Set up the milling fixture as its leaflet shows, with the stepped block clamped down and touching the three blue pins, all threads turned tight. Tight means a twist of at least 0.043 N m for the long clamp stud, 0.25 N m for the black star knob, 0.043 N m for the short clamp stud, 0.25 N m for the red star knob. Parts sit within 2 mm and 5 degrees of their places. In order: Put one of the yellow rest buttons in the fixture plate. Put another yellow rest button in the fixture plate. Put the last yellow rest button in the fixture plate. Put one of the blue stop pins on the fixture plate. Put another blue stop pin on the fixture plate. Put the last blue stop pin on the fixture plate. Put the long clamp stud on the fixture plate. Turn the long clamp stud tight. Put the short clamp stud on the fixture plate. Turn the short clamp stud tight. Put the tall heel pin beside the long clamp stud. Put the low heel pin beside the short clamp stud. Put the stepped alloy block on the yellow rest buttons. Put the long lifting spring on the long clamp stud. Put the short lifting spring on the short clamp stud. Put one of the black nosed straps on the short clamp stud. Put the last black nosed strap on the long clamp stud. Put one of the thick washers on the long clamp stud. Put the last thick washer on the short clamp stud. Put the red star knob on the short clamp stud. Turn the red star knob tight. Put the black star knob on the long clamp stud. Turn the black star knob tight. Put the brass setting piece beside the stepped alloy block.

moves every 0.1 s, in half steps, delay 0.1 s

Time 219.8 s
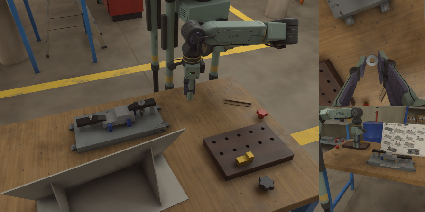C540 R521655450500600501500499600025e610607476

R391478472498488501500e400498433
R388478471498488501500e395488446
R388476471498490501500e394482458
R391480472499490503500e395506455
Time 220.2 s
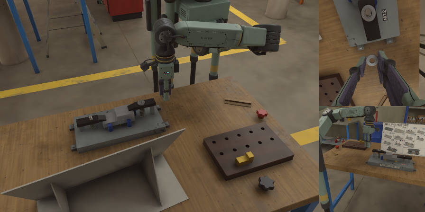C540 R498651444501600501491499600025e588606461

R390484470499488503500e391510461
R388494469498488501500e388506471
R388500469498490501500
R388508469496490502500
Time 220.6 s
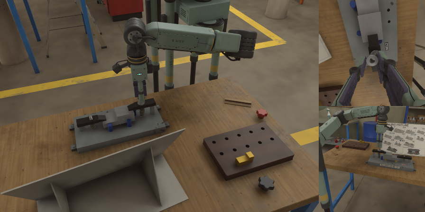C540 R475648438501600501484499599025e565606453

R388514469496488502500
R390514468498488501500
R388514469498490501500
R392516469496490502500
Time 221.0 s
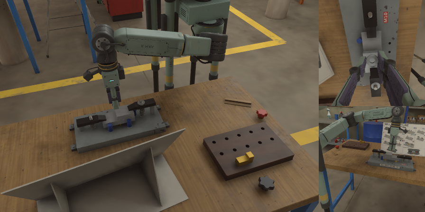C540 R452650432501600501476499597025e541607452

R400516472496490502500
R422512478497492503500
R451508483
R477504488498498501500
